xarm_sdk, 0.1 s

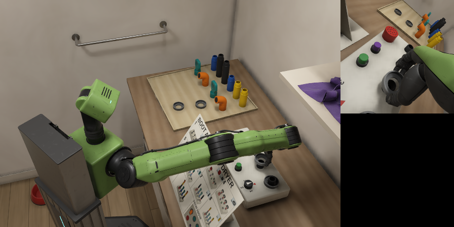R 523 -432 109, -2 -5 -100, 40 91 -6, 51, tips 16 13 124, 24 80 126, 6 80 126, -10 43 56. Base. Camera -396 -806 1187, 54 52 -67, 68 -73 -2
arm.set_servo_cartesian([522.9, -432.0, 109.2, -176.7, 0.2, 156.1])
arm.set_gripper_position(455)
arm.move_thumb(16.1, 13.4, 124.3)
arm.move_index(24.0, 79.6, 125.7)
arm.move_middle(5.9, 80.0, 125.6)
arm.move_ring(-9.8, 42.8, 55.9)
base.move(0.0, 0.0, 0.0)

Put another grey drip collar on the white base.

arm.set_servo_cartesian([522.7, -431.5, 103.0, -177.0, 1.4, 158.1])
arm.set_gripper_position(325)
arm.move_thumb(16.5, 28.4, 122.3)
arm.move_index(23.6, 72.1, 124.2)
arm.move_middle(5.7, 72.5, 124.2)
arm.move_ring(-9.8, 42.5, 56.2)
